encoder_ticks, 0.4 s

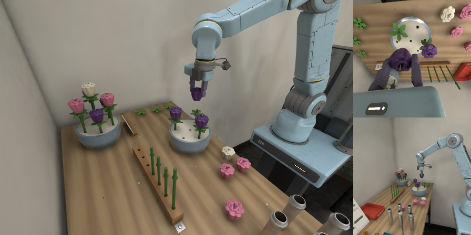R joints 9 19 -14 99 -18 77 -55, 493 -164 230, -4 0 -100, -15 99 0, 44. Torso joints 503. Base. Camera 870 260 482, -45 -71 -54, -85 52 3
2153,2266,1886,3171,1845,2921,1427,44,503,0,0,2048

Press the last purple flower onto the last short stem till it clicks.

2183,2275,1879,3254,1890,2808,1428,38,503,0,0,2048
